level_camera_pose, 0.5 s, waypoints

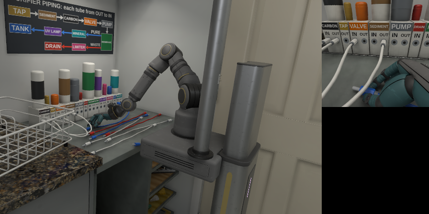R -301 438 1142, -49 70 -52, -73 0 69, 1, tips 15 29 103, 15 50 104, 6 36 56. Base. Camera 447, 2 26 97, 100 -9 0
R425609536451570448427500569001t500500500i500500500m500500500 B500500500

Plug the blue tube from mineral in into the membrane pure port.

R431606543450571450430500571000t501518492i502481491m500500497
